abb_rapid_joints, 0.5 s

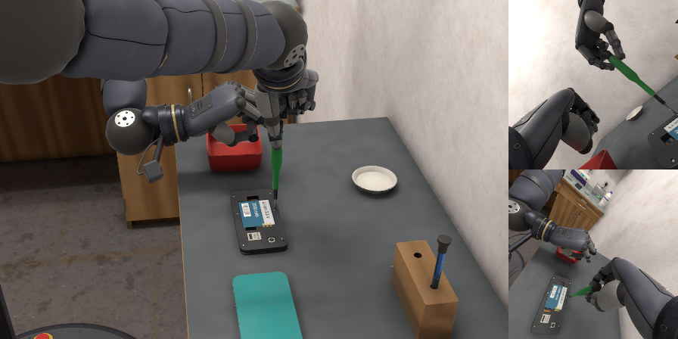R joints 67 41 -96 95 97 -38 -47, 484 -83 1020, 6 3 -100, 5 100 3, 1, tips 15 37 124, 15 62 125, 7 45 63, -10 43 56, -22 42 51. L joints 17 10 -82 74 -78 -88 105, 473 34 961, 83 26 -49, -51 2 -86, 0, tips 21 -44 81, 17 -48 124, 6 -44 74, -10 -40 66, -23 -38 60. Torso joints 920. Base. Camera 509 -868 1489, -6 83 -56, 100 7 -1
T_ROB_R: MoveAbsJ [67.3,41.4,-95.8,94.5,96.7,-38.1,-47.2], vmax, fine, tool0;
T_ROB_R: g_MoveTo 1.0;
T_ROB_R: Set_thumb [15.3,37.1,123.9];
T_ROB_R: Set_index [15.4,61.6,124.7];
T_ROB_R: Set_middle [6.7,44.7,63.1];
T_ROB_R: Set_ring [-9.8,43.1,56.1];
T_ROB_R: Set_little [-21.8,41.5,50.9];
T_ROB_L: MoveAbsJ [17.5,10.5,-82.4,73.6,-78.1,-88.3,105.0], vmax, fine, tool0;
T_ROB_L: g_MoveTo 0.0;
T_ROB_L: Set_thumb [21.1,-44.0,80.6];
T_ROB_L: Set_index [17.2,-47.9,124.4];
T_ROB_L: Set_middle [6.1,-43.7,74.1];
T_ROB_L: Set_ring [-10.2,-40.4,66.4];
T_ROB_L: Set_little [-22.6,-38.3,60.1];
Set_torso [920.4];
Set_base [0.0,0.0,0.0];

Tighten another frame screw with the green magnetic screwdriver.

T_ROB_R: MoveAbsJ [57.0,44.3,-87.5,106.1,49.6,-39.3,12.8], vmax, fine, tool0;
T_ROB_R: g_MoveTo 0.0;
T_ROB_R: Set_thumb [17.9,54.2,117.8];
T_ROB_R: Set_index [18.4,43.9,118.7];
T_ROB_R: Set_middle [6.7,44.8,63.1];
T_ROB_R: Set_ring [-10.0,42.4,55.7];
T_ROB_R: Set_little [-21.2,40.8,51.5];
T_ROB_L: MoveAbsJ [17.6,10.4,-82.4,73.3,-78.0,-88.1,105.1], vmax, fine, tool0;
T_ROB_L: Set_thumb [21.1,-43.9,80.6];
T_ROB_L: Set_index [16.8,-47.8,125.0];
T_ROB_L: Set_middle [5.9,-43.9,74.8];
T_ROB_L: Set_ring [-9.9,-40.3,66.1];
T_ROB_L: Set_little [-22.6,-38.4,60.0];
Set_base [0.2,-0.1,0.0];
